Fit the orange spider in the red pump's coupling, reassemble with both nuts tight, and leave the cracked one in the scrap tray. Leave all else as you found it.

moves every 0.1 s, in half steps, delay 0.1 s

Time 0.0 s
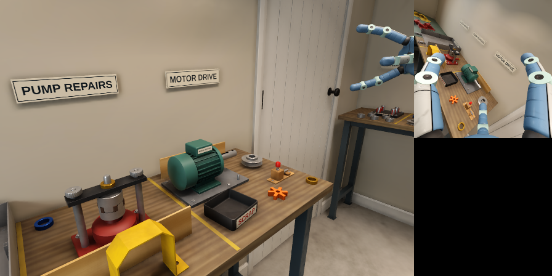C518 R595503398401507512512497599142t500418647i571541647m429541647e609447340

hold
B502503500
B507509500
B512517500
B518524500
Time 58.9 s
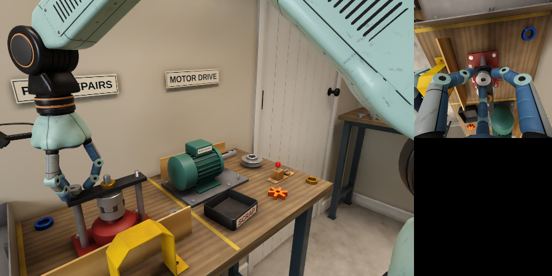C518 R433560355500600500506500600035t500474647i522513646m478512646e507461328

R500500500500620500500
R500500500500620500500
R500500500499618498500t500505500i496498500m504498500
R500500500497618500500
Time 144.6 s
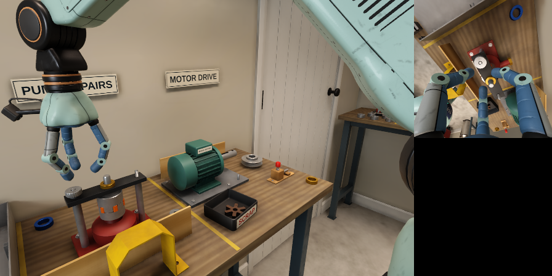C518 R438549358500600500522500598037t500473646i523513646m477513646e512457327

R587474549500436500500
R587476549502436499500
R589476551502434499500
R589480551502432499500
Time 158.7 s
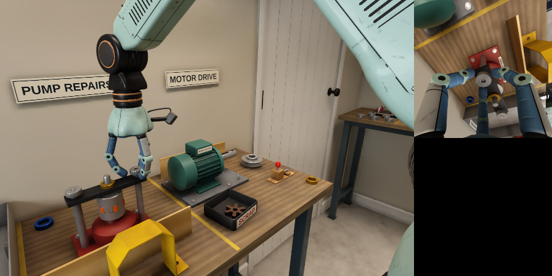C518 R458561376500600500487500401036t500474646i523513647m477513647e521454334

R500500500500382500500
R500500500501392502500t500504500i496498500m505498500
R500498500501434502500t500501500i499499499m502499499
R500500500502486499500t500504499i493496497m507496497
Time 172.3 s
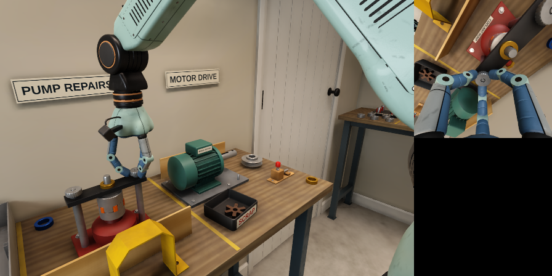C518 R459561376500600500424500566023t500480646i517510646m483508646e521454334

R497500500498616501500
R497500500498616501500
R498498501499616498500
R497500500499616498500m522489487
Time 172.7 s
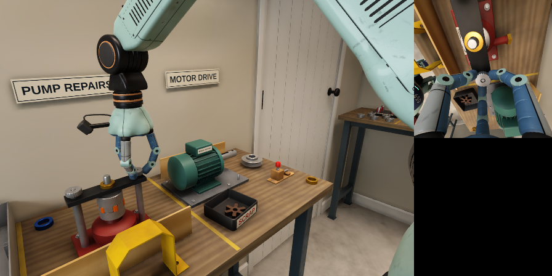C518 R459561376500600500515500599023t500480646i517510646m482508646e521454334

R497500500500618500500
R500498500501618502500
R498500501500616500500
R498500501498618501500t500512495i484491492m517491491
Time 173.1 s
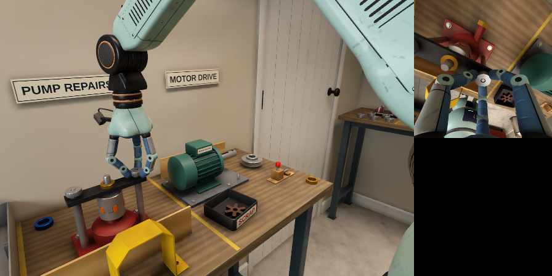C518 R459561375500600500586500551023t500481646i517510646m483509646e521454334

R498498501500616500500t500504499i494497498m506497498
R498500501500600500500t500499500i501500500m499500500
R498500501500518500500t500497500i502502500m497501500
R500500500500430500500t500496499i502502499m497501499
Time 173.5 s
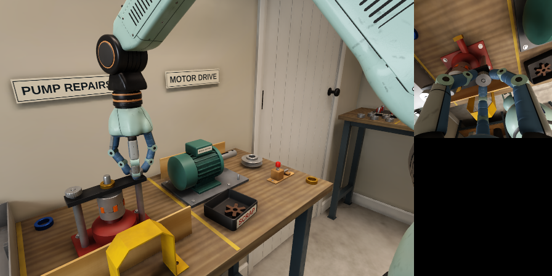C518 R458561376500600500598500480027t500479646i519511647m481510647e520454334

R500500500500390500500t500497500
R500500500501382502500t500499500m499501500
R500500500501382502500i501500500
R502500499500382500500t500499500m499501500
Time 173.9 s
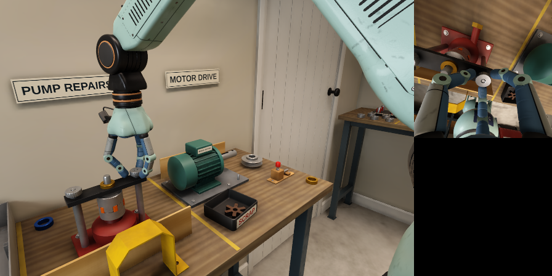C518 R458561376500600500582500557032t500476646i520513646m479511646e521454334

R500500500500382500500i501500500m499501500
R500500500501380502500t500498501i502500501
R500500500501384502500
R500500500502384499500
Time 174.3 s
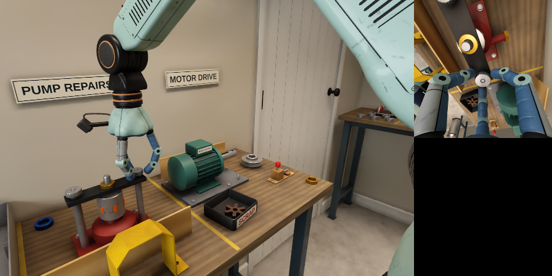C518 R458561375500600500506500600034t500475646i521513646m478512646e521454334

R500500500502384499500m500501500
R500500500500382500500
R500500500500380500500
R500500500501382502500
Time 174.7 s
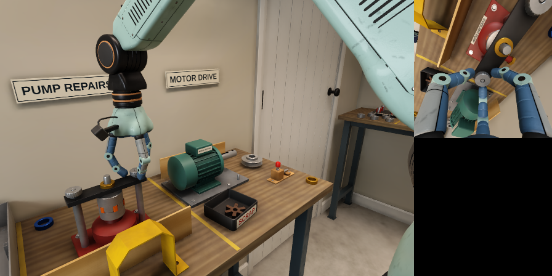C518 R458561375500600500435500576035t500474647i522513647m478513646e521454334

R500500500501384502500
R500500500500382500500
R500500500502384499500
R500500500503384500500
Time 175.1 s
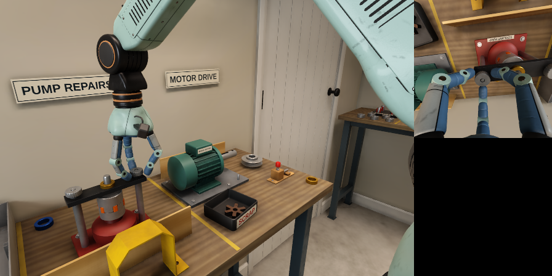C518 R458561375500600500401500485035t500474647i522513647m478513646e521454334

R500500500500382500500
R500500500500382500500t500505500i496498500m503498500
R500500500500382500500
R500500500501392502500t500505500i495498500m504498500
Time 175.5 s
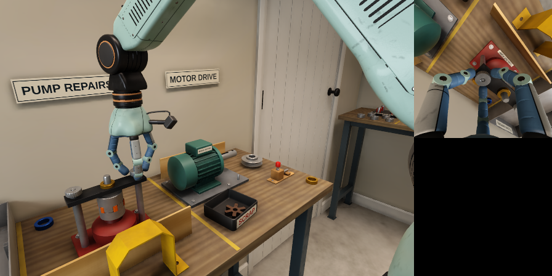C518 R458561375500600500450500414032t500477647i521512647m479512646e521454334

R500500500501432502500t500501500i499500500m501499501
R500500500500476500500t500507497i491495496m507496497
Rt500513494i484490491m515491492
Rt500513494
